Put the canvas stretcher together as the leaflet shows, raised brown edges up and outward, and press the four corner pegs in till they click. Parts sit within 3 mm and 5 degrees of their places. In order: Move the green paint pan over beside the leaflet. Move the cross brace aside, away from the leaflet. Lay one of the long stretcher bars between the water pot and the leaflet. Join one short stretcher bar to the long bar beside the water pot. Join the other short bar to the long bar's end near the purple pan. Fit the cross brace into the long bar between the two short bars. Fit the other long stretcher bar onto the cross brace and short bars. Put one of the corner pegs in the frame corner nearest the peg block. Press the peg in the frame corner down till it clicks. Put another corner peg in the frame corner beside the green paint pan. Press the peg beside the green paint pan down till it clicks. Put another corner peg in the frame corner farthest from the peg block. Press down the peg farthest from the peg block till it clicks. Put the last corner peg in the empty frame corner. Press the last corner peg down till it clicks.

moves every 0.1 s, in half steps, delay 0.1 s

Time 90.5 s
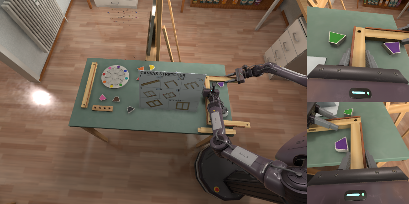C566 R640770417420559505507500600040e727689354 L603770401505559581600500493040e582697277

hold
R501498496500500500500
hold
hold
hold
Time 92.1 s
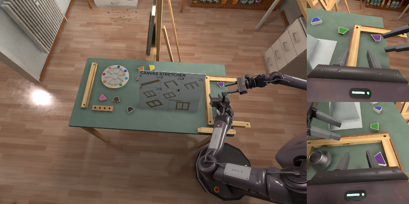C566 R628753383421561505506500600048e746690344 L605750371500559580600501499052e562694250

R463488393 L457486395498492500500
R463490393 L455486397498494500500
R463492395502498500500 L454486399500494500500
R464496397502498498500 L452488402500492500500
R463500395 L450488402500492500500
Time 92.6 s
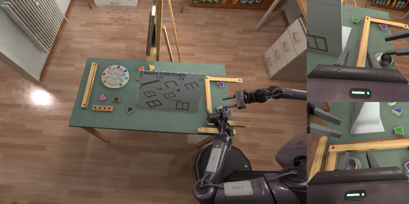C566 R617750355421562505506500600048e746696338 L593746343495560580600500506052e553682225

R463504395 L448488403500492500500
R465512395 L448488403498492500500
R466520401500500498500e466540454 L447490405498492500500
R468530407e465540452 L443490408500492500500
R473534424 L438492411500492500500
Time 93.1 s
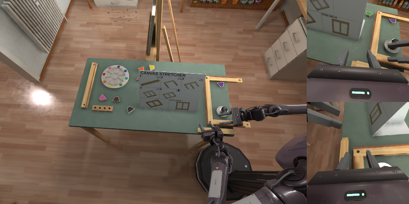C566 R607753326422563504505500600048e739706328 L578743316489561578599500514052e550661205

R484534444 L433496416498494502500
R493526467e483508496 L427500426498494500500
R499512486 L419504440500494500500
L425510463500494500500
L440514488
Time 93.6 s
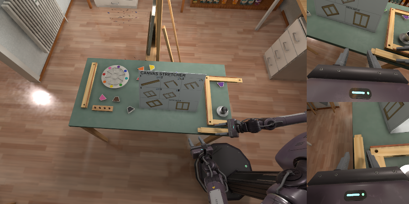C566 R602761313423563505506500600048e733710323 L558742294484562577598500520052e553640196

L460510503
hold
L500498500
hold
hold
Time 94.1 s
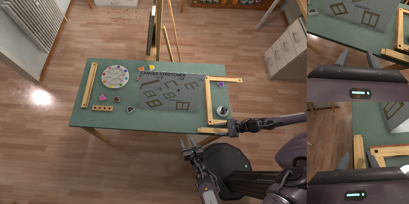C566 R602761313423563504506500600048e733710323 L548745293483562577598500522052e553640196

hold
hold
R502500502 L504500501
R503500503 L505500503
L504500501
hold
